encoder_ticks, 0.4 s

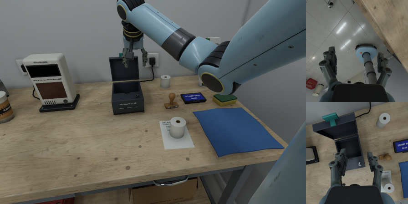R joints 29 34 85 13 -94 48, 550 -547 203, 30 -35 -89, -82 -57 -5, 58. L joints 53 0 62 0 -115 0, 614 241 227, 0 0 -100, 0 -100 0, 104. Torso joints 629. Camera 122 -72 428, 48 -68 -55, -81 -58 0
2374,2438,3019,2201,973,2592,58,2653,2047,2754,2046,740,2048,104,629

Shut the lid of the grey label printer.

2585,2372,2740,2099,1086,2495,58,2653,2048,2753,2047,740,2048,104,629
